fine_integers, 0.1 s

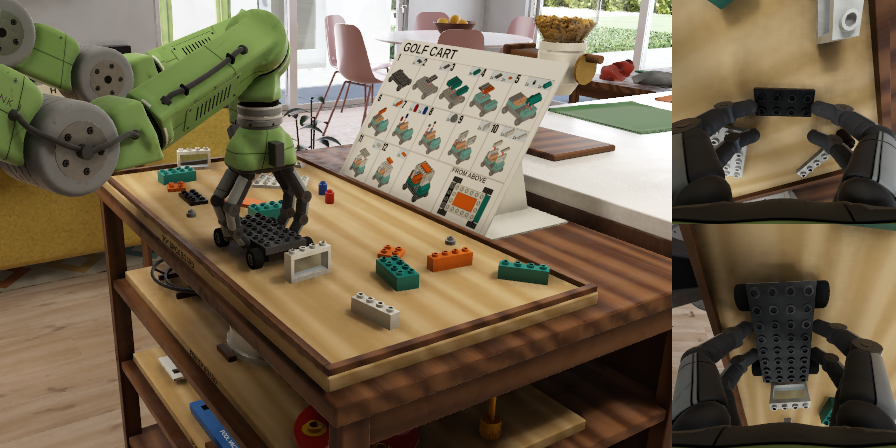R 415 -78 51, 0 0 -100, 100 3 0, 65, tips 18 -43 147, 18 38 147, -18 39 147, -18 -38 147. L 579 310 27, 0 0 -100, 45 89 0, 55, tips 18 35 136, 18 -36 135, -18 -36 135, -18 36 135. Base. Camera -14 -950 404, 50 80 -34, 85 -53 1
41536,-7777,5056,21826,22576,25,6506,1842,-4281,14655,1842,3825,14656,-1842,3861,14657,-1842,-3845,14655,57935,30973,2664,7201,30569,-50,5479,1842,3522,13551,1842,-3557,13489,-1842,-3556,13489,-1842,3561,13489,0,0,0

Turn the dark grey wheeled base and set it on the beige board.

41501,-7792,5577,21830,22573,20,4533,1842,-3471,14655,1842,3293,14657,-1842,3326,14657,-1842,-3337,14657,57903,30981,2670,7188,30564,-50,5504,1842,3553,13528,1842,-3588,13496,-1842,-3588,13495,-1842,3592,13495,-17,11,1
